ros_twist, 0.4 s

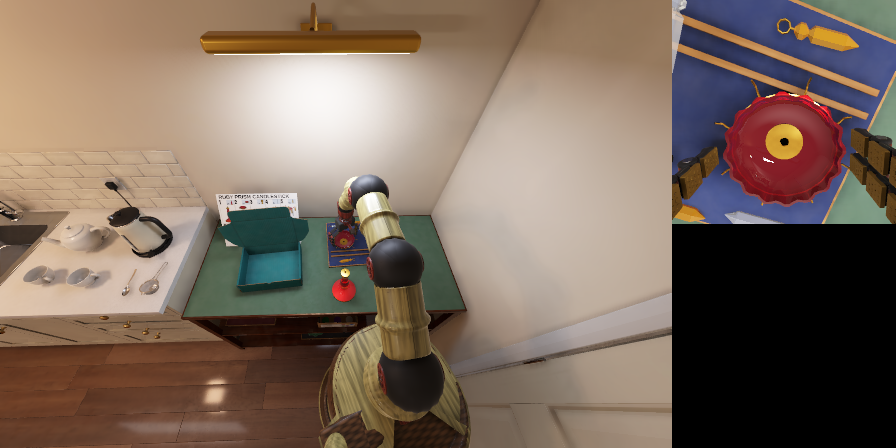R 697 -155 46, 0 1 -100, -8 100 1, 132. Base. Camera 53 160 1077, 58 -24 -78, -38 -93 0

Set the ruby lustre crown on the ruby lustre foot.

twist: {linear: {x: 0.000, y: 0.000, z: 0.000}, angular: {x: 0.00, y: 0.00, z: 0.00}}
gripper: {position: 0.105}
cmd_vel: {linear: {x: 0.000, y: 0.000}, angular: {z: 0.000}}
